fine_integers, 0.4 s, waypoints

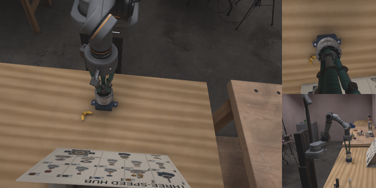R 450 84 136, 0 -1 -100, -60 80 -1, 24. Base. Camera 868 162 795, -52 9 -85, -3 99 12
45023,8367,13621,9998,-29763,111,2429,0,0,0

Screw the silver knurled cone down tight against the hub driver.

44930,8569,13630,5462,-30921,55,2143,0,-4,1
